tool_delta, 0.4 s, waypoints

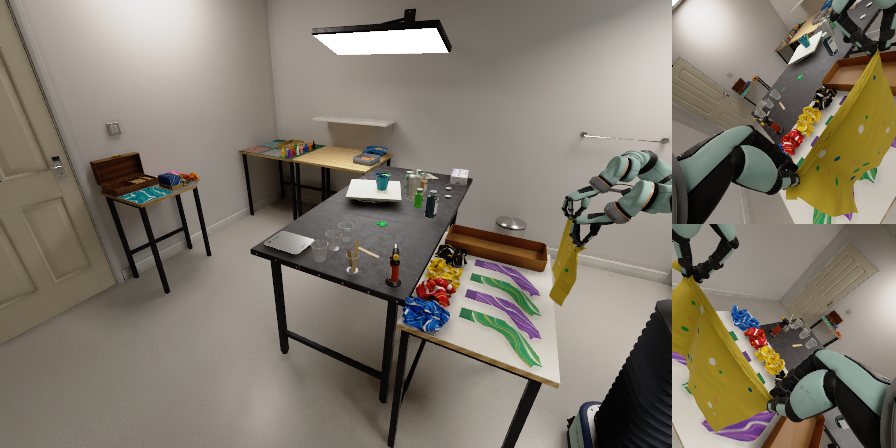R 831 482 1010, 0 100 0, -96 0 27, 0, tips 13 29 105, 18 40 105, 4 41 105. L 735 483 830, 0 100 0, 77 0 -64, 0, tips 12 -32 105, 18 -41 105, 4 -39 106. Base. Camera 1615, 0 45 89, 100 0 0

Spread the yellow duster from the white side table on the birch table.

R500501502500500500501t504530485i497483491m500490494 L499499501500500500500t503470485i498518491m501509494 B506586499
